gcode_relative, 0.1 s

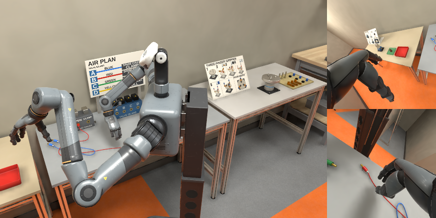R 357 -232 90, 3 -12 -99, -56 82 -12, 21, tips 17 28 123, 25 66 125, 6 65 124, -13 40 67. L 516 277 443, 0 0 -100, -100 0 0, 96, tips 17 13 122, 29 -106 123, 6 -107 125, -18 -107 121. Base. Camera -78 1034 1075, 10 -85 -52, -99 -11 0

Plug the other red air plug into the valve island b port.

T1 G91 G1 X-11.6 Y3.7 Z-5.8 A1.3 B0.9 C-4.7 S20.8
